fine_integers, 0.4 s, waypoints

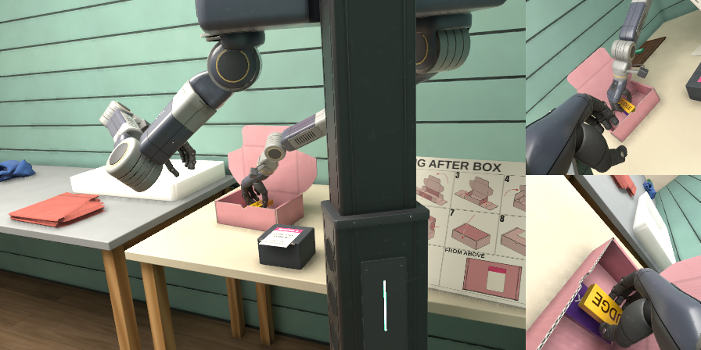R 570 171 62, 19 -15 -97, 63 78 0, 35, tips 15 20 124, 20 70 126, 4 70 126, -12 65 122, -28 67 110. L 435 382 235, 7 -24 -97, -50 83 -24, 35, tips 15 -22 124, 21 -72 125, 4 -72 125, -12 -72 121, -27 -74 109. Base. Camera -869 241 532, 97 -6 -25, -9 -99 -8
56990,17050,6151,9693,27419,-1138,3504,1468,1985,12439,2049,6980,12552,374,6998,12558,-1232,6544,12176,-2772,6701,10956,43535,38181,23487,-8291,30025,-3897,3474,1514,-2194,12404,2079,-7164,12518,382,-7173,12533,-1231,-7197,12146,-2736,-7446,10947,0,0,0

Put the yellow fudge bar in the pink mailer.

56967,17015,3810,9688,27413,-1120,3438,1463,1878,12441,2050,7080,12552,372,7113,12573,-1232,6646,12177,-2772,6801,10956,43518,38182,23481,-8290,30025,-3889,3497,1512,-2175,12405,2076,-7171,12516,385,-7139,12527,-1222,-7193,12166,-2707,-7443,10945,-18,3,-5
